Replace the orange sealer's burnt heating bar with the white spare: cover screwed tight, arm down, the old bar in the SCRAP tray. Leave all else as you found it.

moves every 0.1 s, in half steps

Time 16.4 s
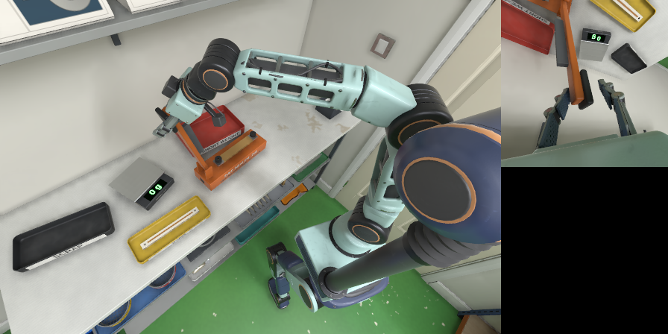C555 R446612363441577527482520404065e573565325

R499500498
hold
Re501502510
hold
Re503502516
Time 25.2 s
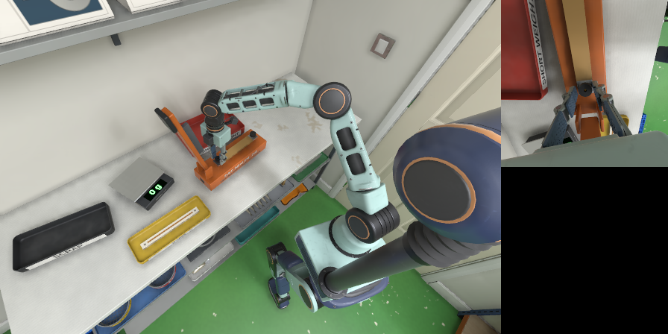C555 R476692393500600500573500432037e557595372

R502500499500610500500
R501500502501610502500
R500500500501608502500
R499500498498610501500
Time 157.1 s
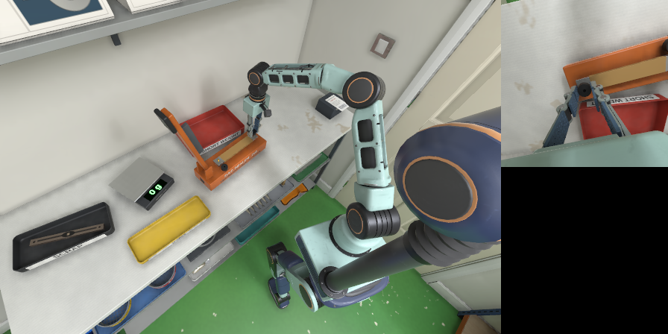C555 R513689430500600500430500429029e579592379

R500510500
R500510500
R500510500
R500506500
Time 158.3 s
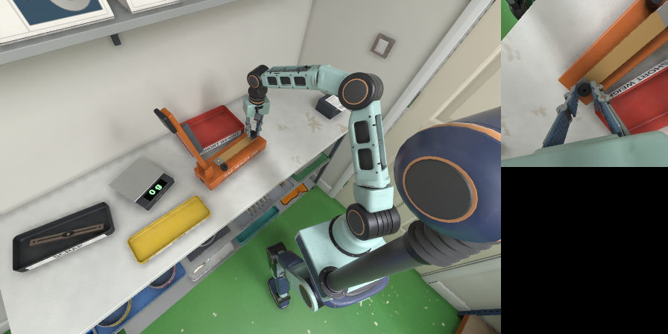C555 R513691430500600500402500478029e575590376

R500500500500596500500e485494488
R500500500498594501500
R500500500499596503500
R499500498500596500500
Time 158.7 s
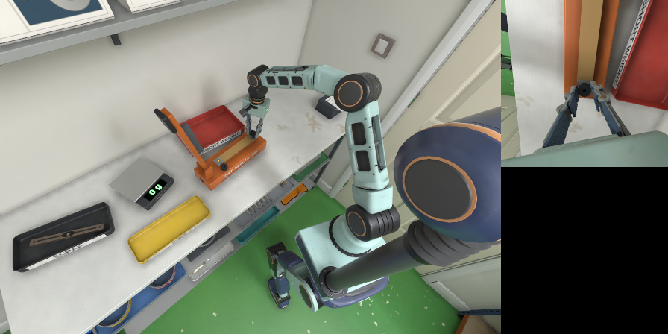C555 R513691430500600499409500540029e572589373

R499500498500596500500
R499500498500594500500
R499500498500596500500
R499500498500596500500
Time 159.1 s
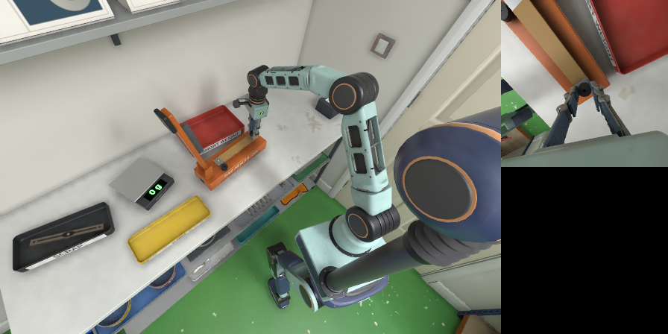C555 R513691430500600500466500594029e567587369

R499500498500596500500e486498490
R500500500500590500500
R500500500500556500500
hold
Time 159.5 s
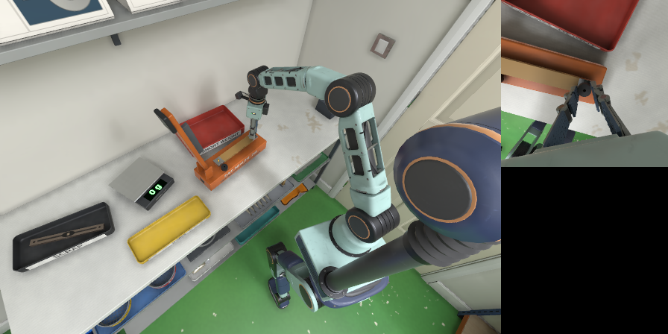C555 R513691430500600500526500597029e564587367

hold
hold
R498500501500488500510
R498500501500472500508
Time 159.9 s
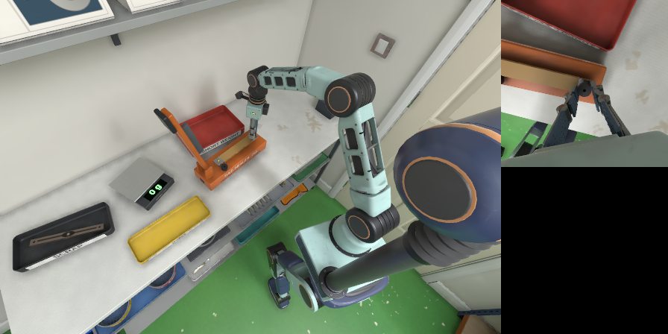C555 R513691430500600500526500597029e564587367

R500500500500438500500
R502500499500408500500
R500500500500394500500
R500500500500392500500
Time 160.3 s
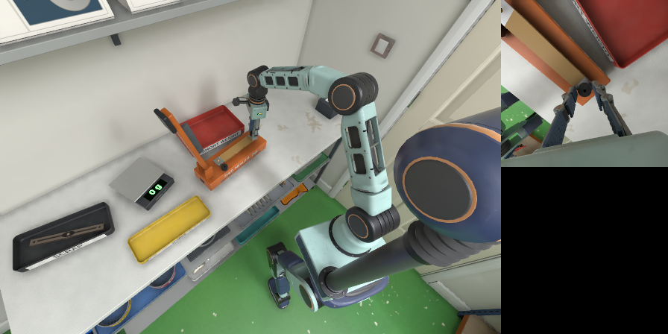C555 R513691430500600500473500596037e567587369

R500500500500390500500e526506520
R500500500500392500500
R501500502502392499500
R500500500502390499500
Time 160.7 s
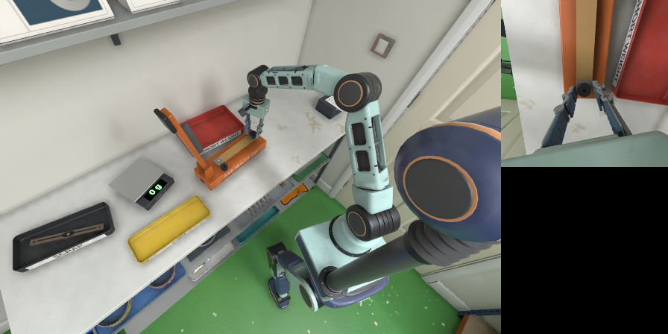C555 R512691430500600500407500536037e572588373

R500500500499392498500
R500500500499392498500e524514521
R501500502500392500500
R502500499500390500500
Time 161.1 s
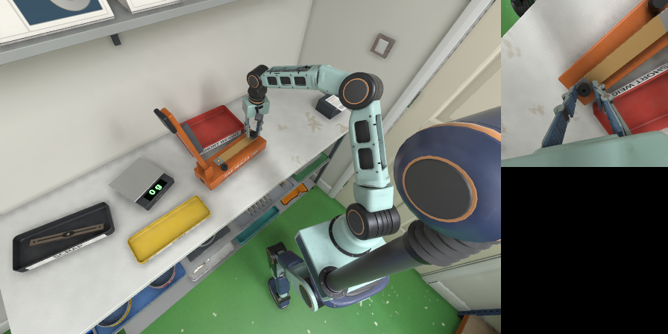C555 R513691430500600500410500456037e577591378

R500500500500392500500
R500500500500392500500
R500500500500392500500e523520522
R500500500502392499500
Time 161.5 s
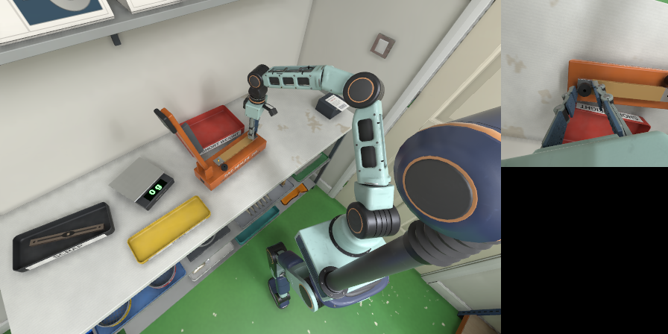C555 R513691430500600500472500404037e581594382

R500500500502392499500
R500500500499392498500
R500500500499392498500e518526521
R500500500500392500500
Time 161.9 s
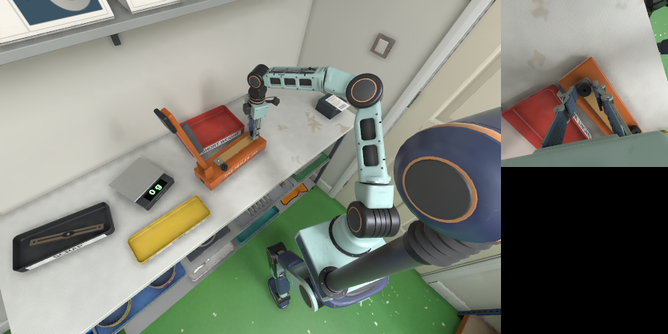C555 R512691430500600500551500414037e585599386

R500500500500392500500
R500500500502390499500
R498500501502392499500e517524517
R500500500500390500500
